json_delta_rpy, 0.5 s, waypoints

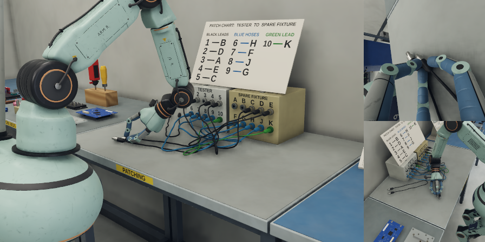R 313 131 15, -39 68 -62, 30 -54 -78, 11, tips 0 -14 147, 16 5 145, -9 1 143. Base. Camera -468 -923 415, 68 69 -26, 70 -71 -4

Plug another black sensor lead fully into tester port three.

{"arm": {"position": {"x": -0.5, "y": 0.9, "z": -1.6}, "rotation": {"roll": 0.2, "pitch": -0.1, "yaw": -0.6}, "grip": 0.00, "thumb": {"thumb_x": 0.0, "thumb_y": 7.4, "thumb_z": -0.7}, "index": {"index_x": -22.3, "index_y": -2.3, "index_z": -11.0}, "middle": {"middle_x": 21.2, "middle_y": -2.7, "middle_z": -14.5}}, "base": {"forward": 0.3, "left": 0.0, "turn_left": 0.0}}
